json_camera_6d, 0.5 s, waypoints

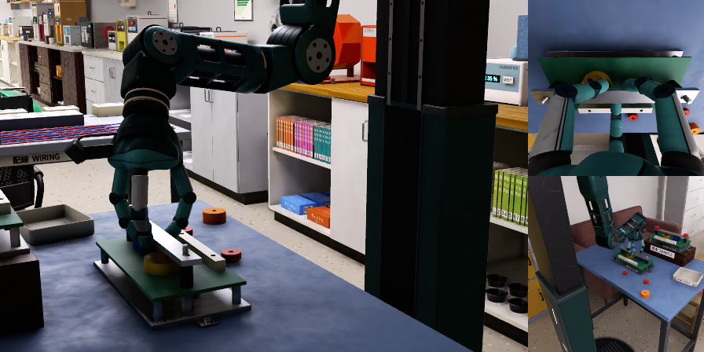R -152 76 984, 1 98 22, 5 -22 97, 30, tips 0 -22 151, 19 11 151, -23 13 152. Base. Camera 1202, -1 -98 -21
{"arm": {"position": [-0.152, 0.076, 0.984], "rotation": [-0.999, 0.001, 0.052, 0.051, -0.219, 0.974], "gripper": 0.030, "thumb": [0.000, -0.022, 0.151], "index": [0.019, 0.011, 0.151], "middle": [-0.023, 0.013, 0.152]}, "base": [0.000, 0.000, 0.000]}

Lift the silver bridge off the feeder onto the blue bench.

{"arm": {"position": [-0.149, 0.030, 0.983], "rotation": [-0.999, 0.003, 0.044, 0.042, -0.218, 0.975], "gripper": 0.015, "thumb": [0.000, -0.014, 0.148], "index": [0.009, 0.007, 0.147], "middle": [-0.008, 0.004, 0.145]}, "base": [0.000, 0.000, 0.000]}
